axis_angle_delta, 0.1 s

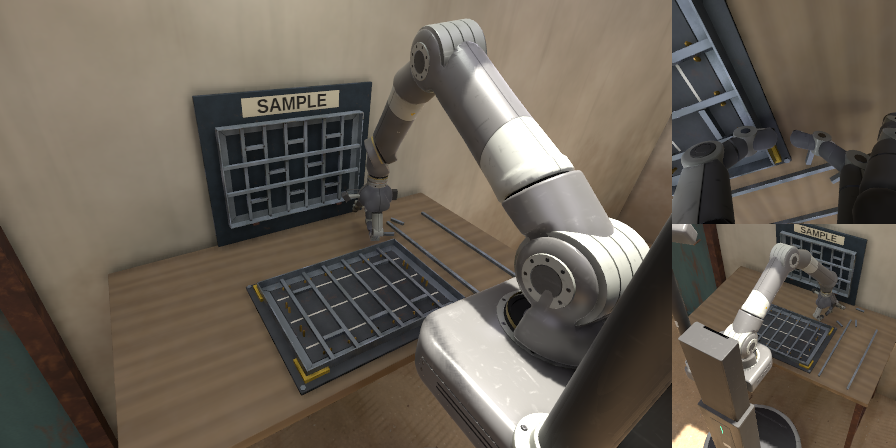R 672 -109 53, 4 -1 -100, 94 -35 4, 15, tips 0 -21 158, 30 124 157, 0 18 160, -30 122 159. Base. Camera -110 457 680, 74 -41 -53, -47 -88 3

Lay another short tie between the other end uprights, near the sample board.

position: 1.9 -4.8 -0.3; rotation: 0.03 0.31 -0.95 4.2; gripper: 1.5; thumb: 0.0 0.0 0.0; index: 0.0 0.0 0.0; middle: 0.0 -0.1 0.0; ring: 0.0 0.3 -0.3
base: 0.0 0.0 0.0
